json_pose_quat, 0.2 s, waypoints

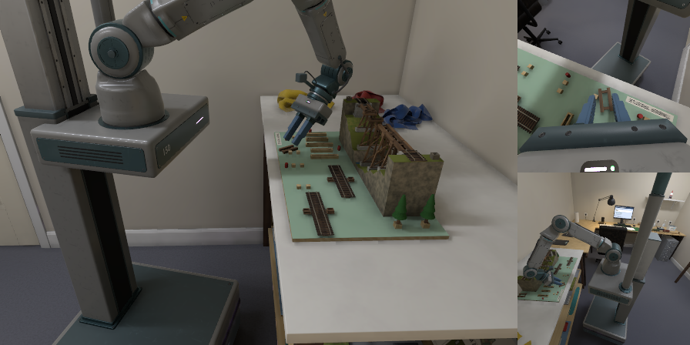R 421 194 45, -46 -44 -77, -70 72 0, 30. Base. Camera 548 -745 440, -21 86 -47, 97 23 0
{"arm": {"position": [0.421, 0.194, 0.045], "rotation": [0.313, 0.355, -0.872, 0.127], "gripper": 0.030}, "base": [0.000, 0.000, 0.000]}

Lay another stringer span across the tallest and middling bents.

{"arm": {"position": [0.416, 0.193, 0.042], "rotation": [0.311, 0.377, -0.862, 0.136]}}
